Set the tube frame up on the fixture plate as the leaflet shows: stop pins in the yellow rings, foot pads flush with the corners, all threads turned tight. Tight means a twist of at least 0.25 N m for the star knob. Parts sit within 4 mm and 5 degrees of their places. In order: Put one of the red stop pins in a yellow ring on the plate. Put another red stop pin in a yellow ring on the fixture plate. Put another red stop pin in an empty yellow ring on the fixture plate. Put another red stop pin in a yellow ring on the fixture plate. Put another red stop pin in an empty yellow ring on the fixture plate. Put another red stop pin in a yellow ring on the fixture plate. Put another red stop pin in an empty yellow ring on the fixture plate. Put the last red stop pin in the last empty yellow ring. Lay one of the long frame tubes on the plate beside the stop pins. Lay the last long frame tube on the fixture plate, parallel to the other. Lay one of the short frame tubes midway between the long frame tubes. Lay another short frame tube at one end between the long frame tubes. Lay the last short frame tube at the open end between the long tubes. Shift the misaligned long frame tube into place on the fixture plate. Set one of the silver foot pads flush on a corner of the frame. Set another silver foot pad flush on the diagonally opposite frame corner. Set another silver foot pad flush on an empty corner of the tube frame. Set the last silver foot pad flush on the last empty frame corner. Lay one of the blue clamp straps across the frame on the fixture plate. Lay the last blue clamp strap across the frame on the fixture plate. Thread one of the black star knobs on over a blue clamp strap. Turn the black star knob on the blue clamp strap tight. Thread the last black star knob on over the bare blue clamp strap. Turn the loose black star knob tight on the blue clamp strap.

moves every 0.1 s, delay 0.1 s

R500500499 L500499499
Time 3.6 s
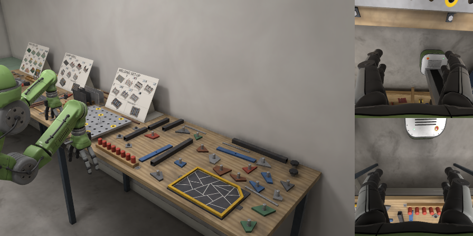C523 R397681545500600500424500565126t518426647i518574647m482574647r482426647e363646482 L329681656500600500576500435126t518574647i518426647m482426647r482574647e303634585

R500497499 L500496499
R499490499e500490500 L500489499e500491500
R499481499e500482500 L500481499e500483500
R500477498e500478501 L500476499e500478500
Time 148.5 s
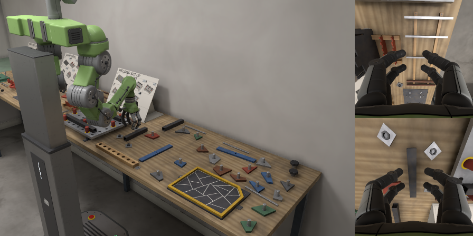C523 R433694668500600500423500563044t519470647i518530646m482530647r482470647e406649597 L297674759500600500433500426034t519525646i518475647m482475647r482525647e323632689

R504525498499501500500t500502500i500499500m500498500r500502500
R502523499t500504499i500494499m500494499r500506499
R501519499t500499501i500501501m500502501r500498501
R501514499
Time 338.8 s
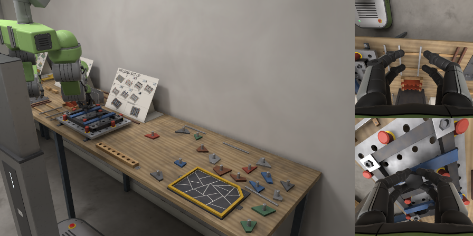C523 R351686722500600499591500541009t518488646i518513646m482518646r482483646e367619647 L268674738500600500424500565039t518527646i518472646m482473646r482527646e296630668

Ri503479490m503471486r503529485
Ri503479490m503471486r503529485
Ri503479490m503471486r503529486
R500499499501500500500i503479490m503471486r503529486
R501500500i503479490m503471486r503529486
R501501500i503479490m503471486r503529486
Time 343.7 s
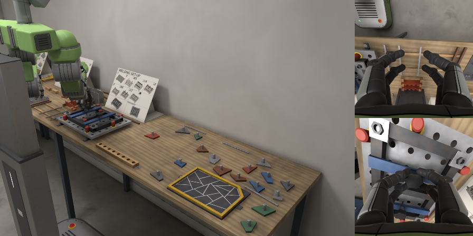C523 R351687723500600500538500592012t519486646i518514646m482519647r482481647e367633647 L268674738500600499424500565039t518527646i518472646m482473646r482527646e296630668

R502500499t499498500i500502500m500502500r500499500
R502500499500499500500t499496500i500505500m500504500r500497500
R502500499500483500500t499488500i500512500m500509500r500491500
R502499499500460500500t500487500i500513500m500507500r500490499
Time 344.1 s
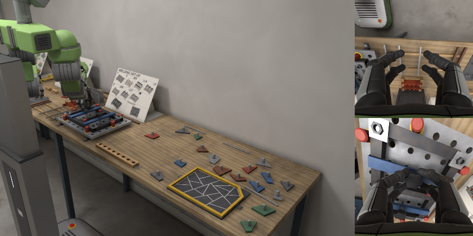C523 R351687723500600500535500594018t519483646i518517646m482522647r482478647e367633648 L268674738500600499424500565039t518527646i518472646m482473646r482527646e296630668

R501499498500447500500t500489500i500509501m500503500r500494500
R500499498500444500500t500498500i500502500m500499500r500501500
R500499498500443500500t500502500m500498500
R500498499501443500500i500498500
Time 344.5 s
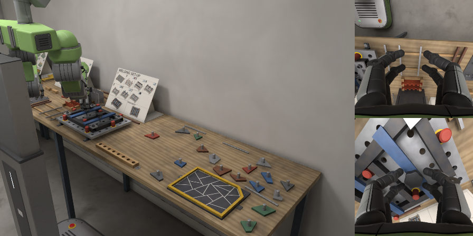C523 R351688723500600500461500592039t519472646i518527646m482527647r482472647e368632648 L268674738500600499424500565039t518527646i518472646m482473646r482527646e296630668

R500498499501443500500t500502500
R500499498500444500500
R500499498500444500500
R501498498500444500500
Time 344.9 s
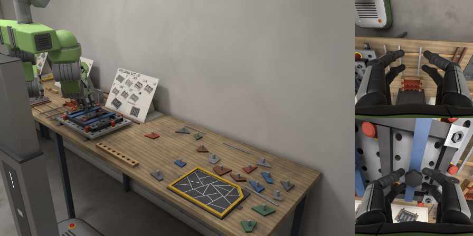C523 R351687723500600500405500532035t519474646i518526646m482526647r482474647e368631647 L268674738500600499424500565039t518527646i518472646m482473646r482527646e296630668

R501499498500444499500e499492502
R500499498500444499500
R499499498500443500500
R500499498500444500500
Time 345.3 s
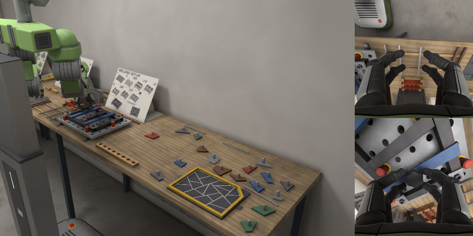C523 R351687723500600500413500451035t519474646i518525646m482526647r482474647e368629647 L268674738500600499424500565039t518527646i518472646m482473646r482527646e296629668

R501498499501444500500
R501498499501443500500
R500498498500443500500
R500499498500444500500
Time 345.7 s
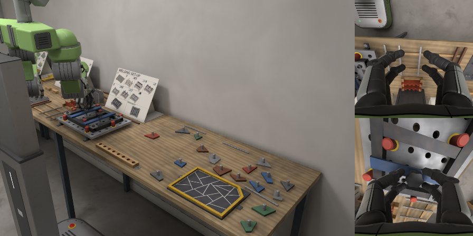C523 R351687723500600500479500402035t519474646i518525646m482526647r482474647e368627647 L268674738500600499424500565039t518527646i518472646m482473646r482527646e296629668

R500499498500444500500
R500498498500444500500
R500498498501444500500
R500499498501443500500
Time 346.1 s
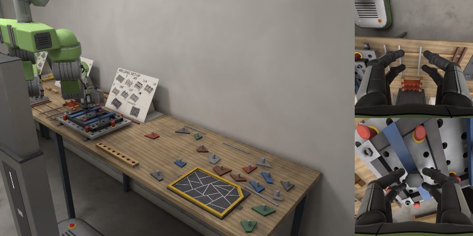C523 R351687723500600500558500419035t519474646i518525646m482526647r482474647e368625647 L268674738500600499424500565039t518527646i518472646m482473646r482527646e296629668

R500499498500443500500
R500498499500444500500i500499500m500499500r500501500
R501499499501444500500t500506500i500494500m500493500r500507500
R501499498501445500500t500511500i500488500m500488500r500512500
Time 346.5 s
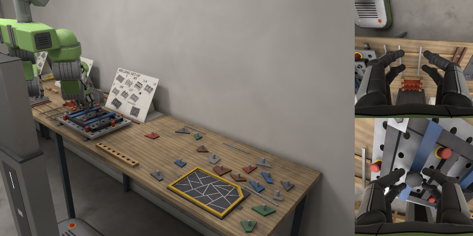C523 R351687723500600500599500489034t519475646i518525646m482525647r482475646e368623647 L268674738500600499424500565039t518527646i518472646m482473646r482527646e296629668

R500499498500461500500t500511500m500489500r500511500
R500499498500483500500t500503499i500494498m500494498r500506498
Rt500509495i500484492m500483491r500518491e499492503
Rt500513493i500479489m500477488r500524488
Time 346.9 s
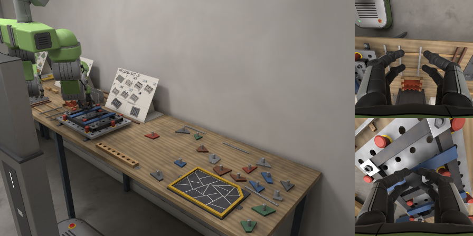C523 R351687723500600500594500535017t519483646i518516646m482517647r482482647e368621647 L268674738500600499424500565039t518527646i518472646m482473646r482527646e296629668

R500499499500517500500t500511495i500483492m500480491r500520491
R500498499500539500500t499512494i500482491m500479490r500522490
R500498499500553500500t499513494i500481491m500478489r500523489
R500498499500556500500t499515493i500478489m500475487r500526487
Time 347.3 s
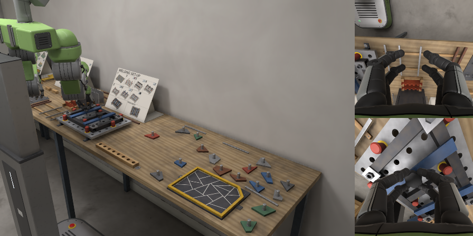C523 R351687723500600500600500498014t519485645i518514645m482516645r482483645e368622647 L268674738500600499424500565039t518527646i518472646m482473646r482527646e296629668

R500498499500556500500t499517492i500475487m500471485r500529485
R500498499501556500500t499520490i500471484m500468482r500532482
R500498499501557500500r500532482
R500498499500556500500
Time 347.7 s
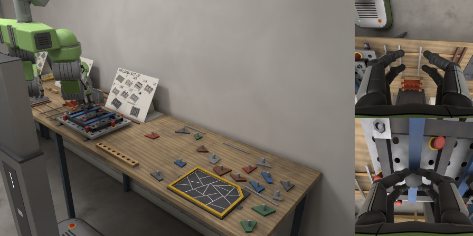C523 R351687723500600501565501424012t519486644i518514644m482516645r482484645e368626647 L268674738500600499424500565039t518527646i518472646m482473646r482527646e296629668

R500498500500556500500
R500498500500557500500i500470483r500532482
R500497500500556500500
R500497500500557500500
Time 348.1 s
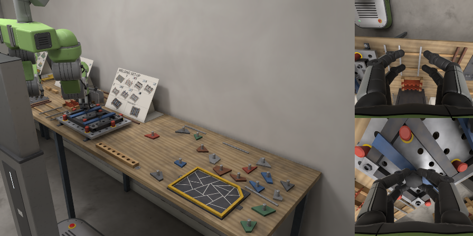C523 R351687723500600500487500401012t519486644i518514644m482516645r482484645e368628647 L268674738500600500424500565039t518527646i518472646m482473646r482527646e296629668

R500498500501557500500
R500498500501556500500
R500497500500556500500
R501497500500556500500
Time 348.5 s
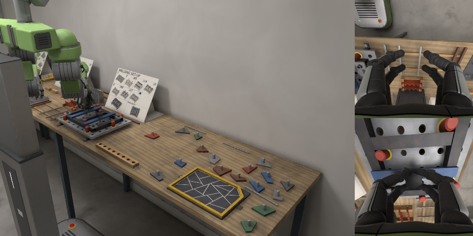C523 R351687723500600500418500443012t519486644i518514644m482516645r482484645e368630647 L268674738500600499424500565039t518527646i518472646m482473646r482527646e296629668

R501498500501557500500
R501498500501557500500
R501497500500556500500
R501498500500556500500
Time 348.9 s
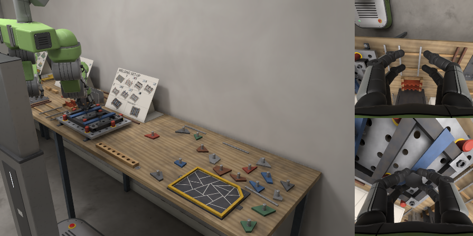C523 R351687723500600500403500523012t519486644i518514644m482516645r482484645e368631647 L268674738500600499424500565039t518527646i518472646m482473646r482527646e296629668

R501498500501557500500
R501497500501557500500
R501498500500556500500t499515493i500475487m500473486r500527486
R501498500500556500500t499503498i500491496m500489495r500511495
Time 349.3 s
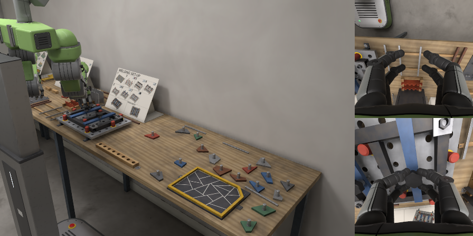C523 R351687723500600500452500588012t519486644i518514644m482515645r482484645e368632647 L268674738500600499424500565039t518527646i518472646m482473646r482527646e296629668

R501498499500557500500t499492502i500508502m500506501r500495501
R501498499501556500500t499489502i500512502m500510501r500491501
R501498499501540500500t499490502i500513502m500511502r500491501
R500499498500517500500t499492501r500492501
